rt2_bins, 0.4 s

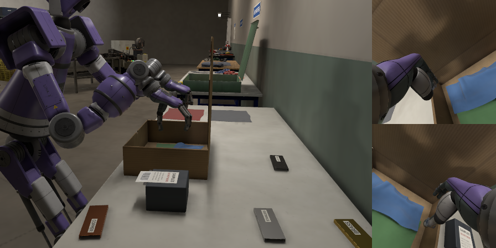R 507 -129 961, 9 0 -100, 100 -1 9, 74, tips 15 2 124, 21 91 125, 4 91 125, -13 92 122. L 523 118 966, 21 5 -98, -98 2 -21, 0, tips 21 -44 80, 18 -48 125, 6 -44 75, -10 -40 66. Base. Camera 640 -1192 1251, -8 96 -25, 100 9 1

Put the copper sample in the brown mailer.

0 125 121 129 128 128 128 58 128 128 128 128 128 128 128 128 128 128 128 128 126 131 129 128 128 128 255 128 128 128 128 128 128 128 128 128 128 128 128 128 128 128
